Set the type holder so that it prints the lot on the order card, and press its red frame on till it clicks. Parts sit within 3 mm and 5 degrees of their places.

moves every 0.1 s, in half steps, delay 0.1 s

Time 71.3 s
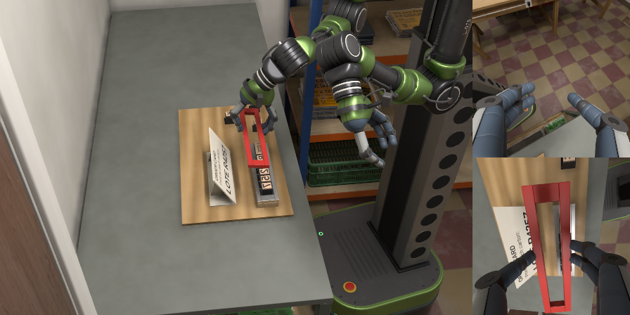C543 R505740541488599498599512509049t500468644i512535646m488535647e577697615 L574700470558578477458505410050t500534645i512467647m488468647e618699527

R524588490
R511564497499500501500
R506536500
hold
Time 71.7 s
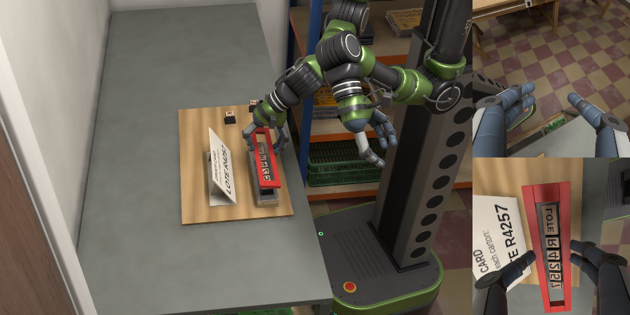C543 R513754536486599498599514509049t500468644i512535646m488535647e579697615 L574700470558578477457505410050t500534645i512467647m488468647e618699527

hold
hold
hold
hold
hold
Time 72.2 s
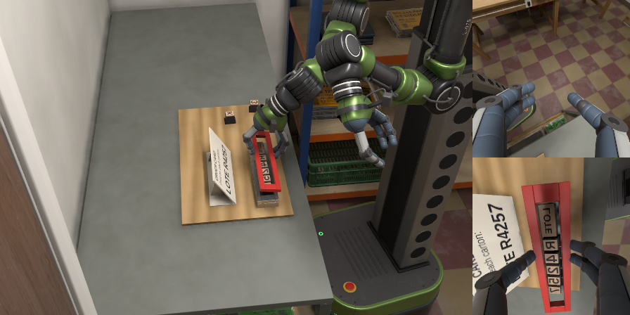C543 R513758536486599498599514509049t500468644i512535646m488535647e579697615 L574700470558578477458505410050t500534645i512467647m488468647e618699527

R497506503497500497500
R496514504497500494500
R496518504
R497518503499500496500
R497514503
